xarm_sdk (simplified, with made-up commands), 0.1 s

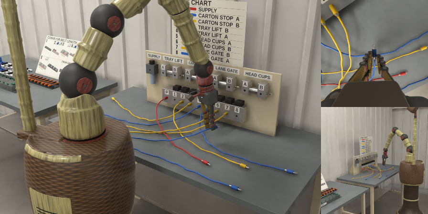R 518 -342 98, 12 -12 -99, -68 -73 1, 14. Base. Camera -930 -726 805, 85 37 -38, 39 -92 -2
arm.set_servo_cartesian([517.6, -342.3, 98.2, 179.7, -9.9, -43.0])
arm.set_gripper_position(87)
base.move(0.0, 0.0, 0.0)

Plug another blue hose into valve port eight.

arm.set_servo_cartesian([550.5, -363.3, 105.2, 179.8, -10.5, -32.5])
arm.set_gripper_position(0)
base.move(-0.1, 0.0, 0.0)
